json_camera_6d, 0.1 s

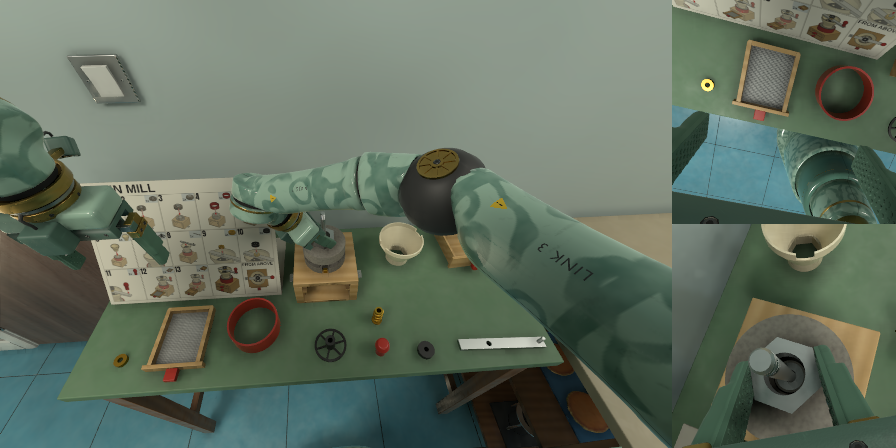R -28 26 612, 49 33 81, 55 60 -58, 46. L -316 48 394, -1 61 79, 100 -6 5, 110. Base. Camera 1437, 0 -68 -73
{"right": {"position": [-0.028, 0.026, 0.612], "rotation": [0.678, -0.725, -0.118, 0.545, 0.604, -0.581], "gripper": 0.046}, "left": {"position": [-0.316, 0.048, 0.394], "rotation": [-0.076, -0.787, 0.612, 0.997, -0.055, 0.052], "gripper": 0.110}, "base": [0.000, 0.000, 0.000]}

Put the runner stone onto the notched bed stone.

{"right": {"position": [-0.028, 0.029, 0.615], "rotation": [0.677, -0.726, -0.119, 0.546, 0.604, -0.580], "gripper": 0.036}, "left": {"position": [-0.316, 0.048, 0.393], "rotation": [-0.076, -0.787, 0.612, 0.997, -0.055, 0.052], "gripper": 0.110}, "base": [0.000, 0.000, 0.000]}
